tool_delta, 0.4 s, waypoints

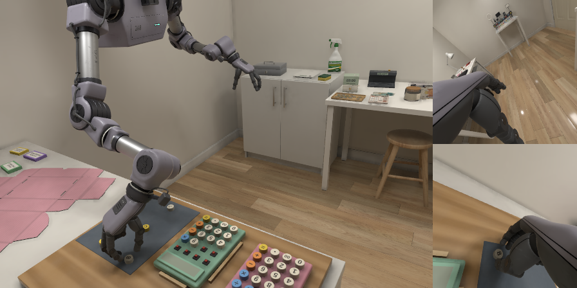R -259 535 571, 0 100 -1, -86 0 -51, 28, tips 15 26 124, 22 69 125, 5 68 125, -11 40 66, -27 37 60. L 112 386 1453, 0 100 0, -92 0 40, 96, tips 15 12 123, 26 -105 124, 5 -106 125, -16 -106 122, -40 -102 103. Base. Camera 588, -3 42 91, 100 8 0

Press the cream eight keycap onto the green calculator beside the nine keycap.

R499500514500500501500t500500500i500500500m500499500r500500499l500500500 L500500500 B500500500
